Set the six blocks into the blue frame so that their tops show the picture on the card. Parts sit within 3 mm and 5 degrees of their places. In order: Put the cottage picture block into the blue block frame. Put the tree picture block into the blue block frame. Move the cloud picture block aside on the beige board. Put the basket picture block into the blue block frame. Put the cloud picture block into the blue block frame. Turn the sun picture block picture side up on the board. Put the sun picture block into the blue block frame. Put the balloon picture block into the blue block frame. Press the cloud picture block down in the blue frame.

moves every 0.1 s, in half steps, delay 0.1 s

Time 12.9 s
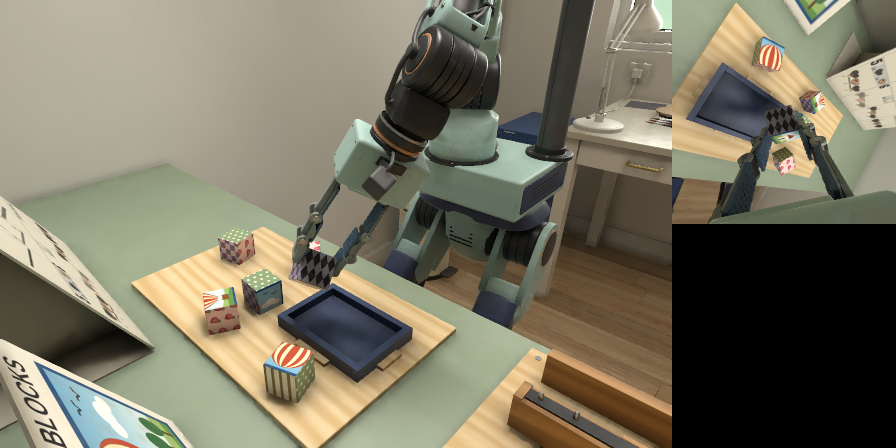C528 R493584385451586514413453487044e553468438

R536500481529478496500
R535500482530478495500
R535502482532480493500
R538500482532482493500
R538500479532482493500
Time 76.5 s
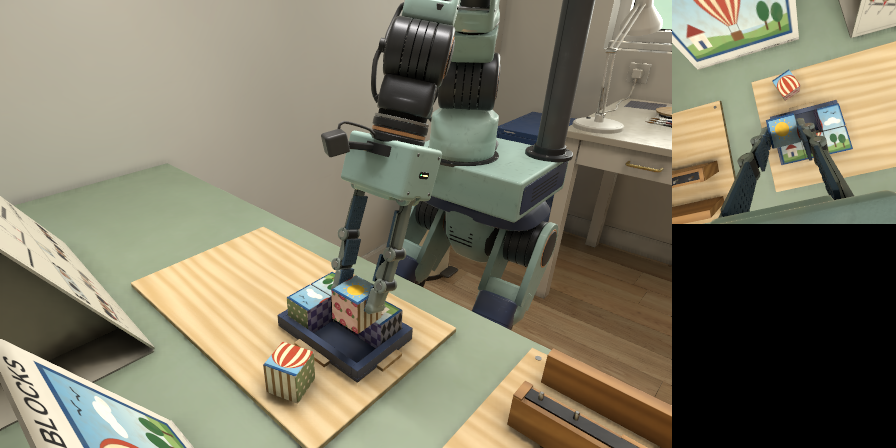C528 R504587369475594476431500572044e551465444

R500528500500502500500
R503534503
R504536504
R503534503
R503528503
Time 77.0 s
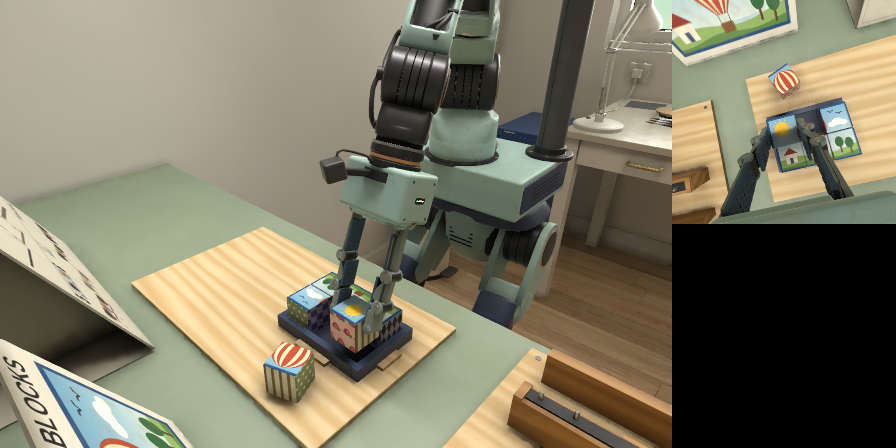C528 R503595369475594476431500573044e550467440

R503522500
R502516496
R502512496
R501506499
hold
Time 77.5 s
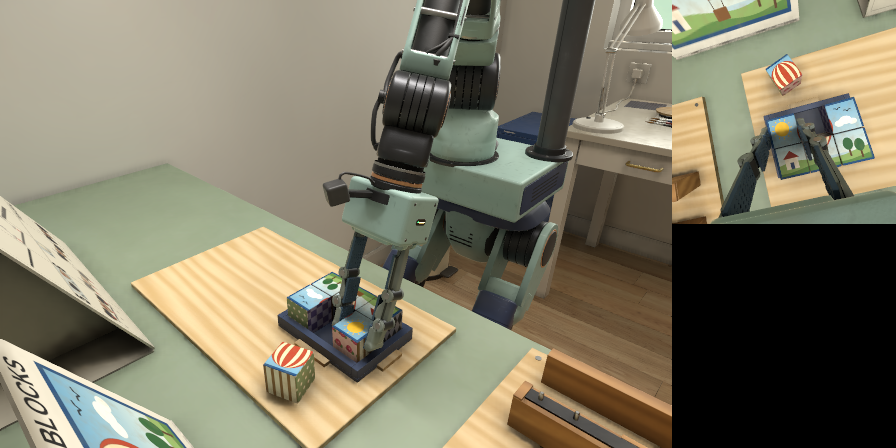C528 R504601369475594477431500573044e549469436

hold
R500502500500500500511
hold
hold
hold
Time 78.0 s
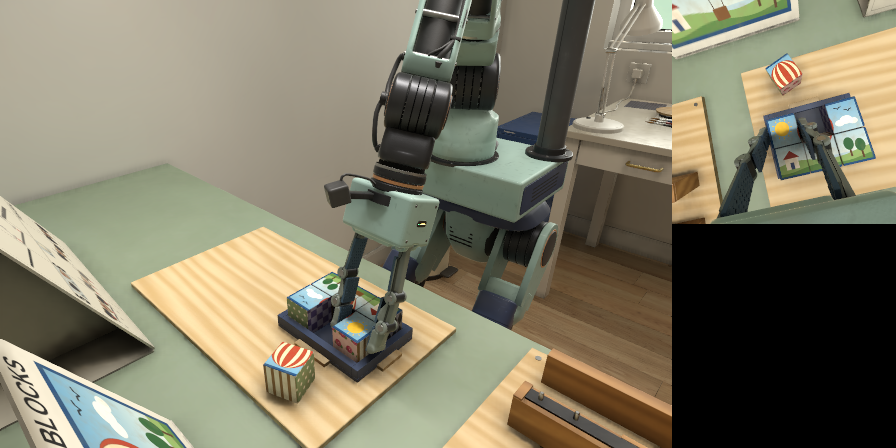C528 R504601369475594476431500573055e550469436

R500494500
R500484500
R499468499500498500500
R495452497499496501500
R482452492494490503503
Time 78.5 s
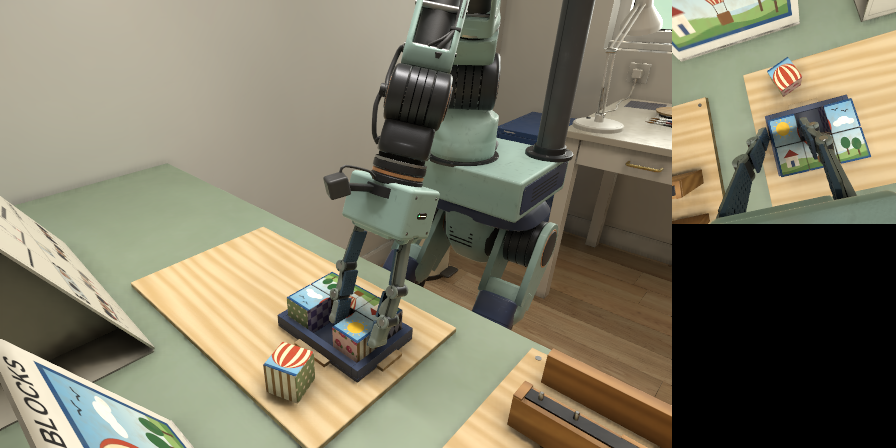C528 R504597368475594476431500572055e550468438

R464462481491482505500
R445480472488476508505
R434494465487472509500
R434504465487472509500
R441510467487476509500
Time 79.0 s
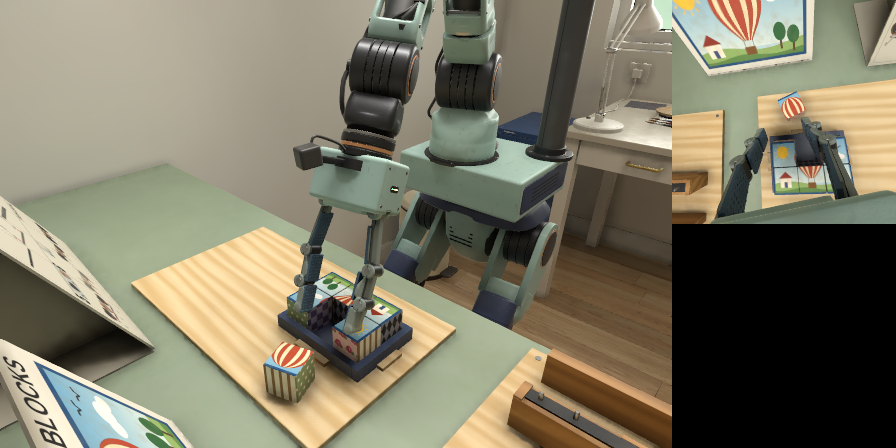C528 R493589362475590464419501558061e542467444

R456514475490480509500
R475514485494486505500
R490510492497494503500
R497506497499498501500
hold
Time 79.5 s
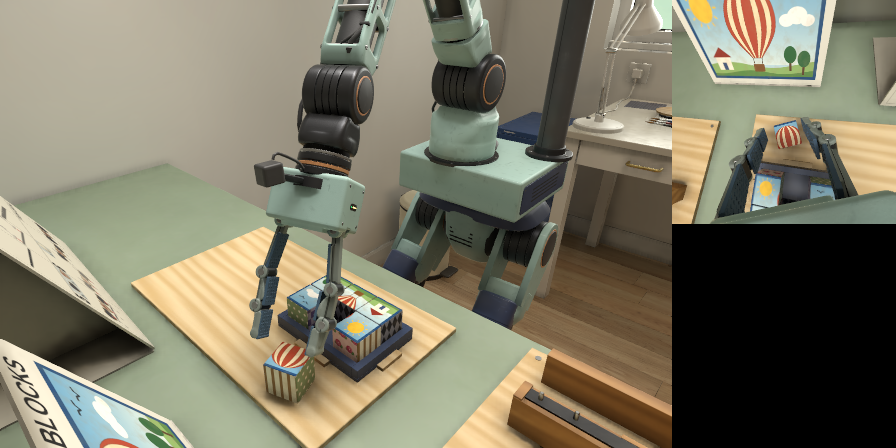C528 R482592357477585453411500545061e529471444

hold
hold
hold
R499508499
R497518497
R497522497
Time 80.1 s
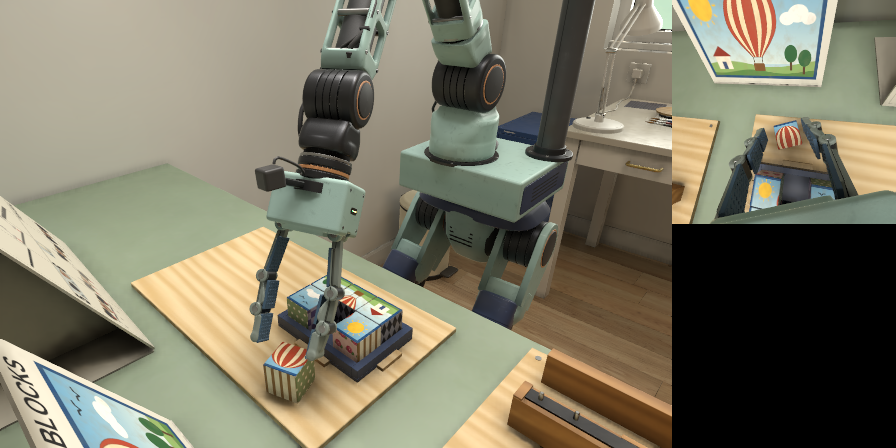C528 R483594356477585453411500545061e529472444

R497518497499500501471
R499514499
R497508500
hold
R500500500
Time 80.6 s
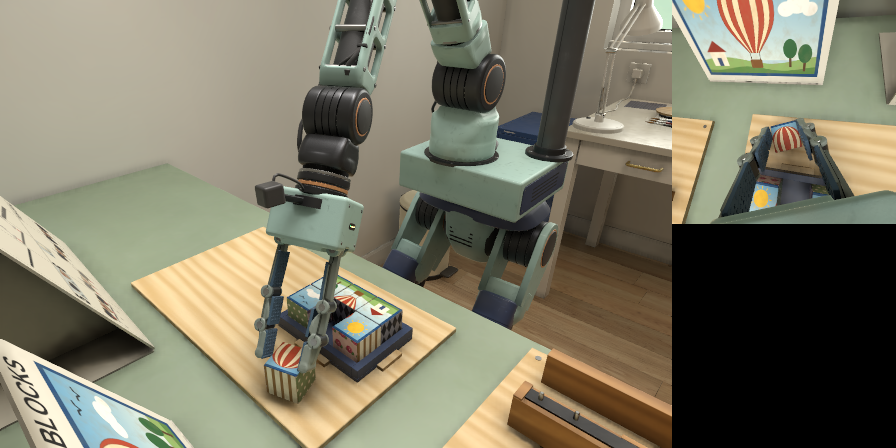C528 R482598356476585453410500545044e527474441

hold
hold
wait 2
R500488500
R500474500
R500452500500502500500
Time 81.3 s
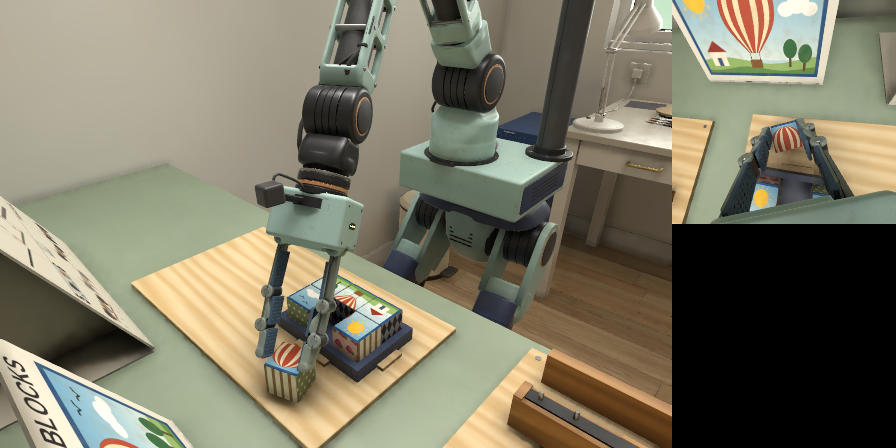C528 R482596356476585453411500545044e528473442

R501436501501506499500
R507432510501514499500
R514444525500522500500
R531466547500526500500
R542484565500528500500
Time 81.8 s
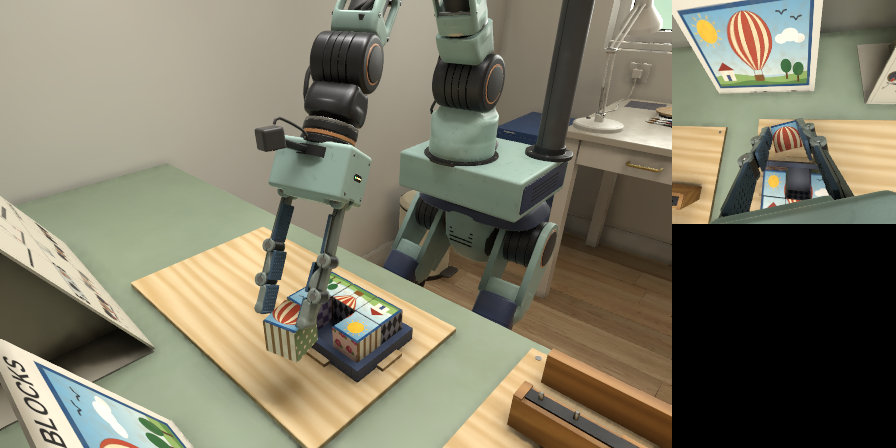C528 R484582359472585456415500553044e538466448

R543496569500526500500
R541504563500524500500
R529510544501518501500
R516510523501510501500
R505508509
